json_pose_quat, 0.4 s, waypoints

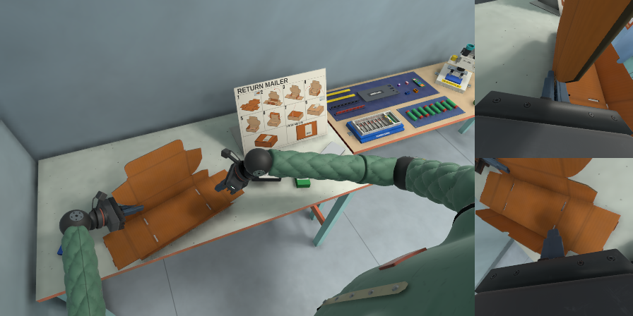R 670 -23 108, 37 47 -80, 64 -75 -15, 0. L 783 242 52, 2 -91 -41, -100 -4 4, 3. Base. Camera 175 268 1007, 50 -37 -78, -55 -83 4
{"right": {"position": [0.670, -0.023, 0.108], "rotation": [0.174, -0.899, -0.304, -0.264], "gripper": 0.000}, "left": {"position": [0.783, 0.242, 0.052], "rotation": [0.389, 0.613, -0.573, 0.381], "gripper": 0.003}, "base": [0.000, 0.000, 0.000]}

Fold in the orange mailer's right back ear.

{"right": {"position": [0.701, -0.032, 0.103], "rotation": [0.207, -0.917, -0.160, -0.301]}, "left": {"position": [0.784, 0.242, 0.052], "rotation": [0.387, 0.612, -0.575, 0.382], "gripper": 0.000}}
